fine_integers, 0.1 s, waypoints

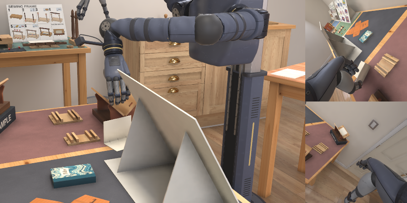R 481 -291 334, 0 0 -100, 100 0 0, 96, tips 15 -12 123, 21 106 124, 4 106 125, -13 107 122, -28 104 102. L 606 220 132, -9 -9 -99, -28 -95 11, 27, tips 15 -26 124, 21 -68 125, 4 -68 125, -13 -68 121, -27 -71 109. Base. Camera 1067 1366 510, -44 -84 -30, -89 46 2
48107,-29063,33372,22196,22226,2,9600,1495,-1202,12307,2111,10563,12425,395,10632,12533,-1254,10667,12163,-2815,10435,10223,60636,22023,13232,30032,-4403,-1201,2687,1529,-2599,12406,2074,-6807,12508,383,-6766,12505,-1294,-6820,12114,-2711,-7050,10931,0,0,0

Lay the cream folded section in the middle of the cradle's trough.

48095,-29085,33413,22193,22219,3,9600,1492,-1200,12307,2113,10562,12425,393,10631,12533,-1256,10665,12164,-2816,10434,10224,60632,22847,12595,30517,-3167,-839,2677,1505,-2628,12375,2144,-6898,12584,381,-6739,12508,-1296,-6802,12108,-2707,-7046,10933,12,0,-7
